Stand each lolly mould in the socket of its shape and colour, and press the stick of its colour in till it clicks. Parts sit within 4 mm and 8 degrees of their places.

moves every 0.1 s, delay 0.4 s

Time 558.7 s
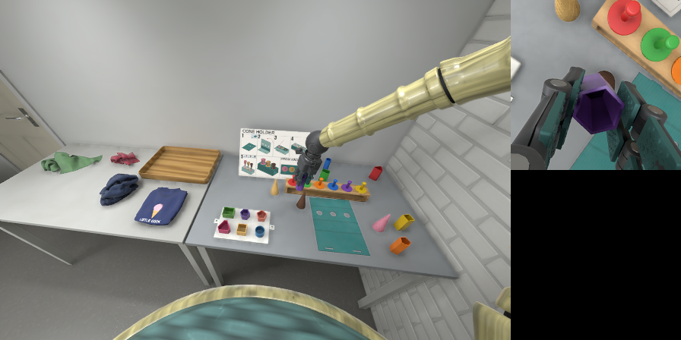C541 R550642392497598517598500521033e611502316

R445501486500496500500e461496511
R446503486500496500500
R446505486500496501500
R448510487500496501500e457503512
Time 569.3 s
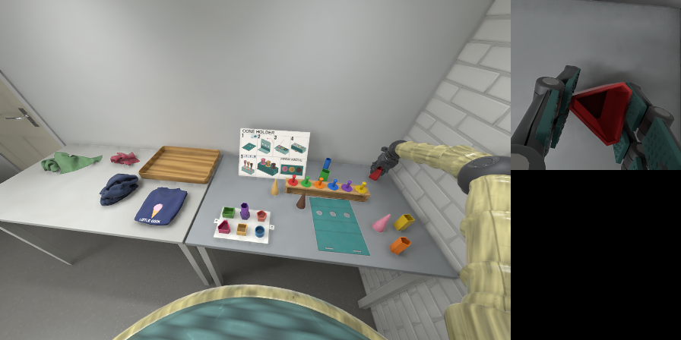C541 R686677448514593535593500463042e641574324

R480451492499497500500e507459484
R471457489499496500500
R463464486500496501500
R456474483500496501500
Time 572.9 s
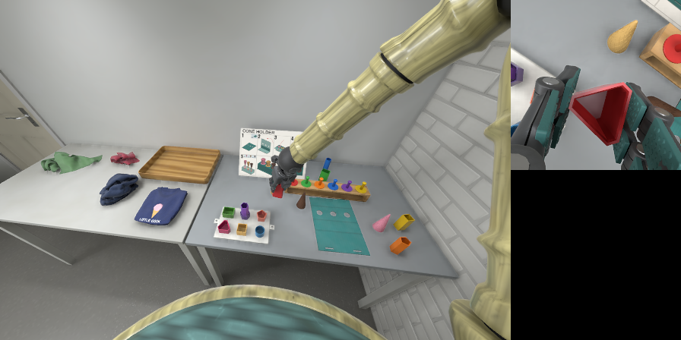C541 R521642381493593537598500520042e575487318

R450501479499496500500
R450503480499496501500
R450507480500496501500
R452515481500496501500
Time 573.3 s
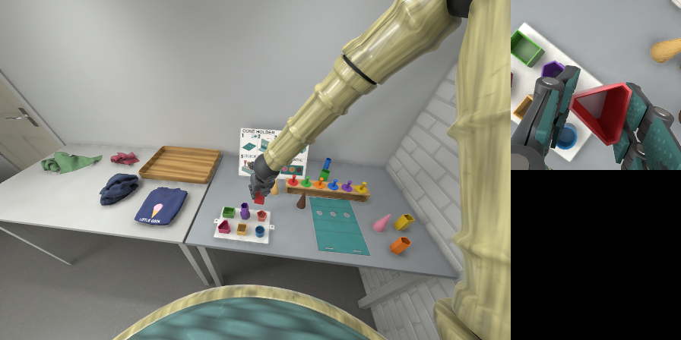C541 R500642373490593536596500527042e561487320

R456522482500496500500
R465530486500496500500
R475535490500497501500e483534525
R487532494500498501500e502537529
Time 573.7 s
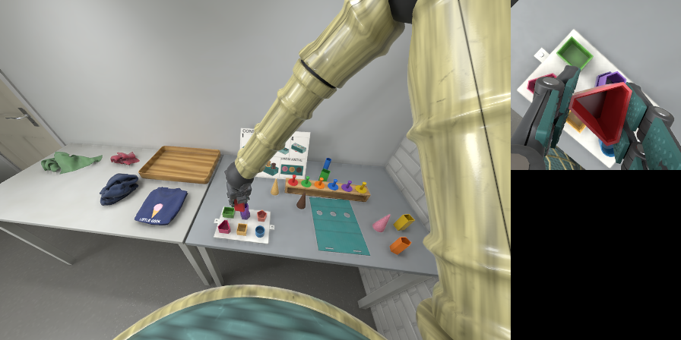C541 R478644364488593535595500532042e545489321

R497523499e515533527
R500512500e514520517
hold
hold
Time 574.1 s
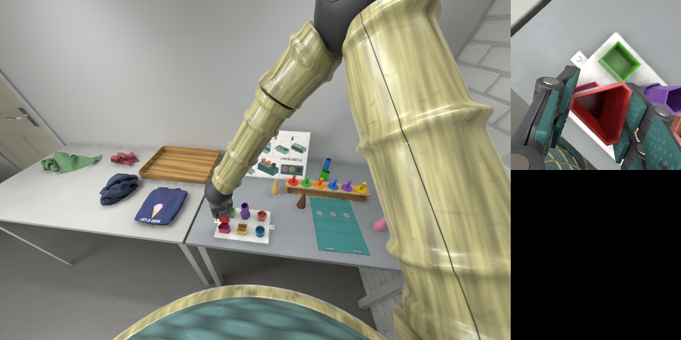C541 R462656357487593534593500537042e533500329

hold
hold
hold
R501500500
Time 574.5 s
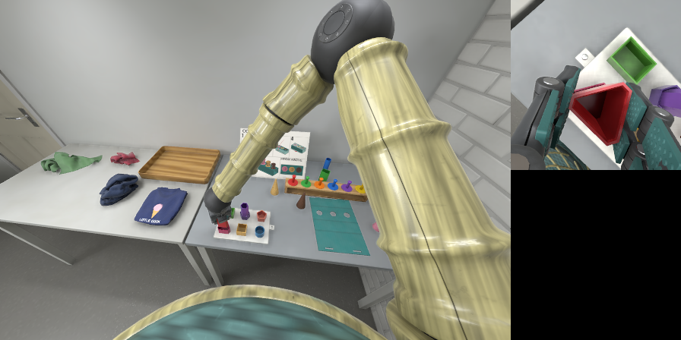C541 R461663357486593534592500538042e536510336

R502500500
hold
hold
hold
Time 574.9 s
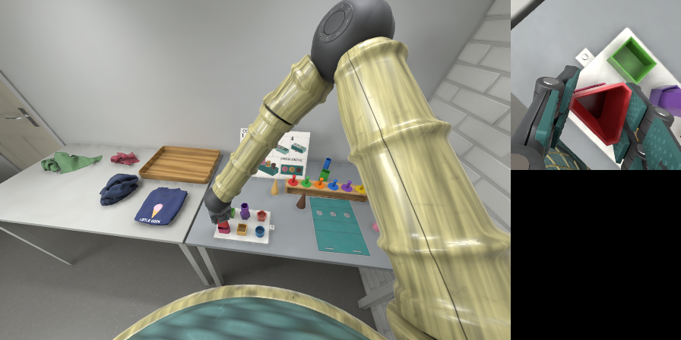C541 R461663357486593534592500538042e536509336

hold
R500506500
R501512499500500501500
R501518499
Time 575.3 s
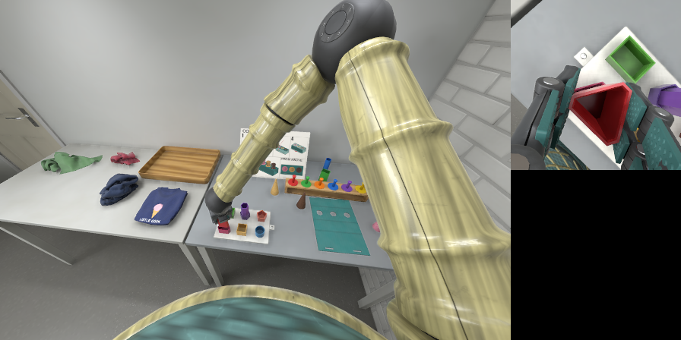C541 R461663357486593534592500538042e537509336

R501520500
R500518500
R500514500
hold
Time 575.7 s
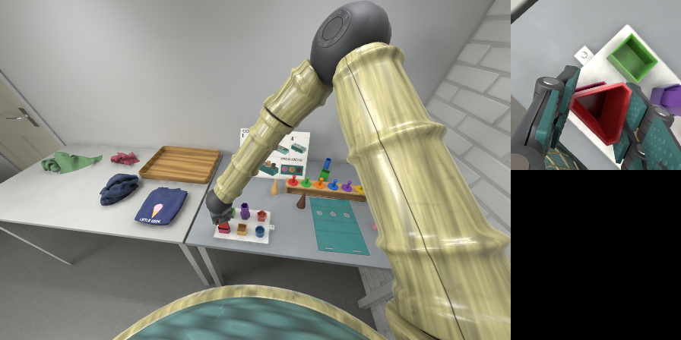C541 R462666357485593534592500538042e537512338

R500502500
hold
hold
R500501500
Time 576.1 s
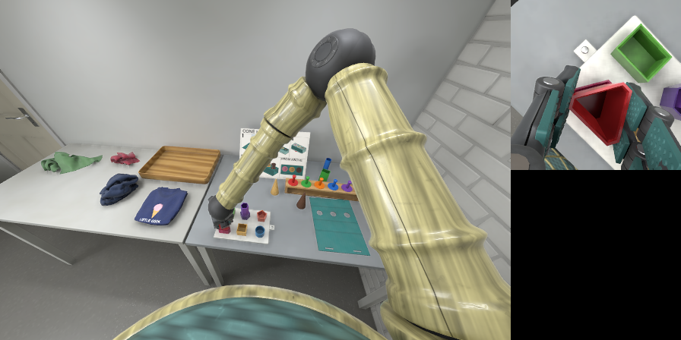C541 R462673357485593534592501538042e537520342

R500501500501500500519
hold
hold
hold
R500498500
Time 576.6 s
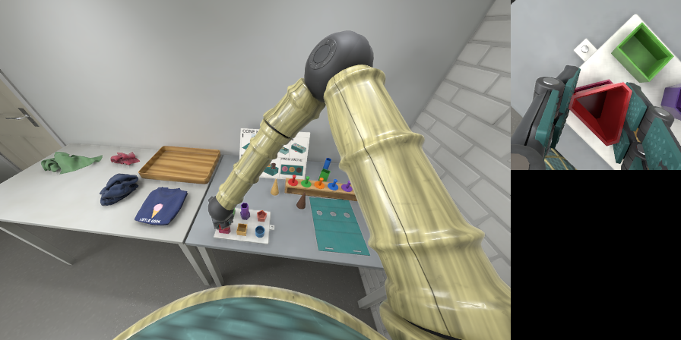C541 R462674357485593535592501538042e536520342

R501489500
R502478500499501500503
R505465499e505465480
R510456499
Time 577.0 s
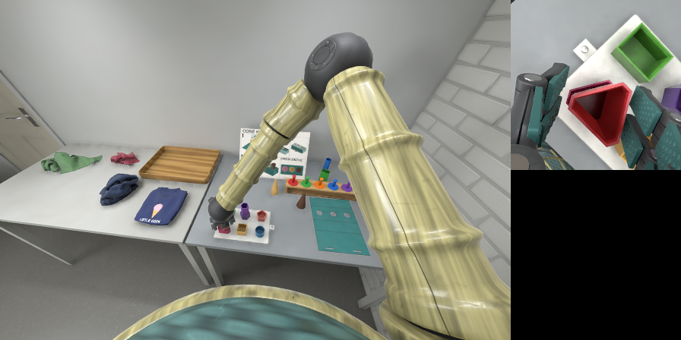C541 R462674357485592535592500538061e537520343

R519454499500501500500
R530458499
R541468499500501500500
R548479499499502499500
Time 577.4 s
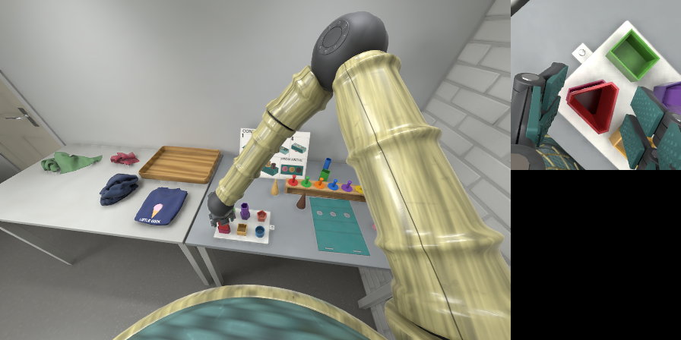C541 R462667357485593535593501537063e538511338

R552490499499502499500
R554497499
R555503498500502500500
R555505498
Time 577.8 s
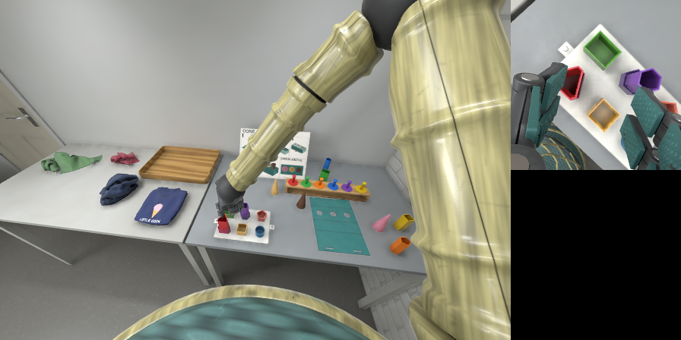C541 R475647356486592535593501536064e551495327

R554506498499502499500e542501490
R554505498499502499500e540500488
R553505498499502499500e542501486
R554505498500503499500e542502484
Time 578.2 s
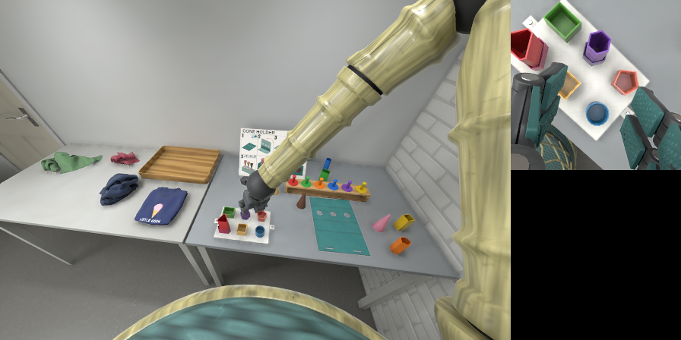C541 R495644356487593535594501534064e572491322

R555506499500503499500
R554505499499502499500
R553505498499502499500e535500478
R553505498500503499500e532500477
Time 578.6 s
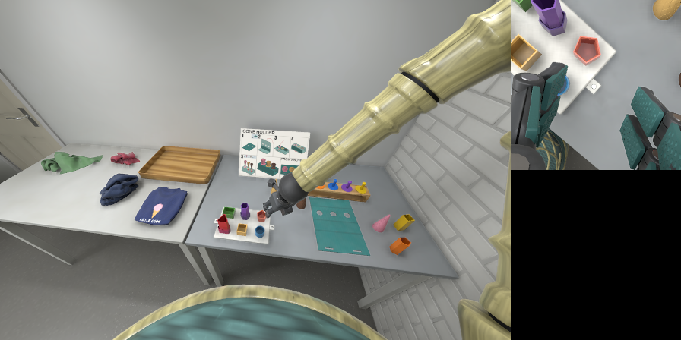C541 R522647355488593534595501531064e593493318

R554505498e529499477
R554505498499502499500e526498477
R554505499499503499500e523498477
R554505499e518498478
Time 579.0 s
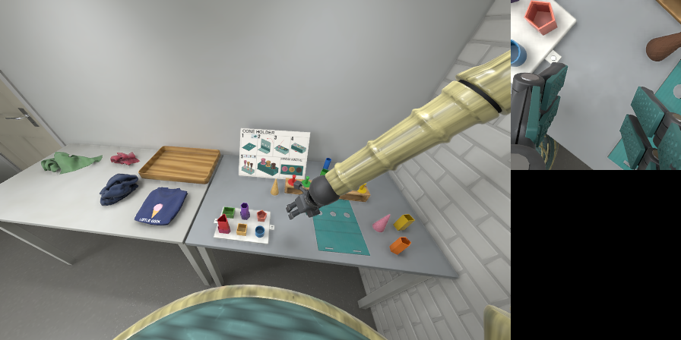C541 R543649354489593534596501528064e610494309

R554505499500502499500e514496480
R554505498499503499500e511496483
R554505498499503499500e509496485
R553505499e505496488
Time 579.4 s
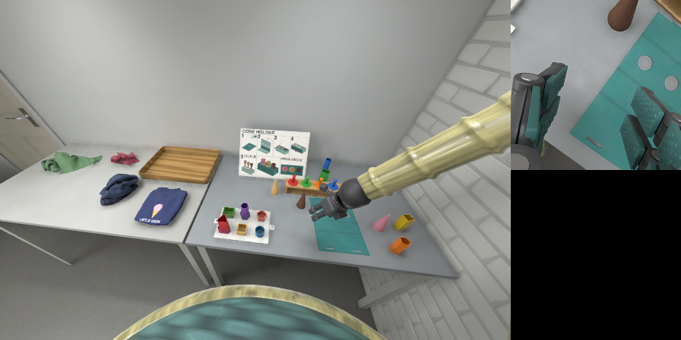C541 R570652353490594534597501525064e624494298

R553505499500502499500e503497491
R554505499500503499500e502498494
R554505498e502499497
R554505498499502499500e501500499
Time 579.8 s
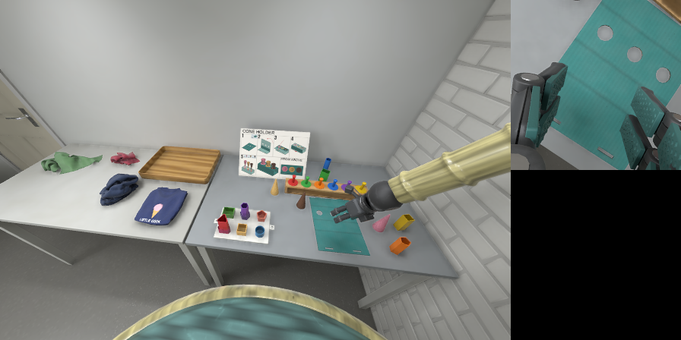C541 R593655353491594533598501522064e630493290

R553505498499502499500e501502501
R553505499499502499500e501504503
R553504499500502499500e502505505
R553505498500502499500e504507506
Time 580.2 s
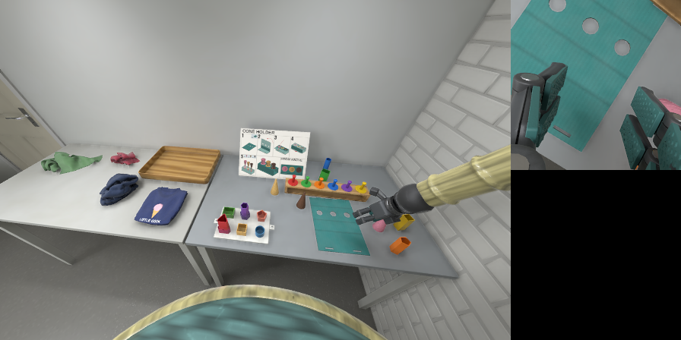C541 R617657352492594534598501519064e632492286

R554505498499502499500e506509506
R553505498499502499500e507511506
R552505498
R547505498500501499500
